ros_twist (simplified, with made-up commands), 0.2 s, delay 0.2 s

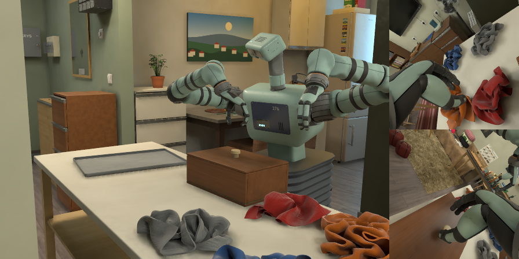R 443 74 225, 3 2 -100, -15 99 1, 45, tips 13 11 104, 18 68 106, 4 68 105. L 520 387 261, 0 0 -100, -96 -28 0, 21, tips 12 -23 104, 18 -56 105, 3 -56 105. Base. Camera 1515 948 442, -69 -70 -17, -71 70 0

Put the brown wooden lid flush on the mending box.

finished: true
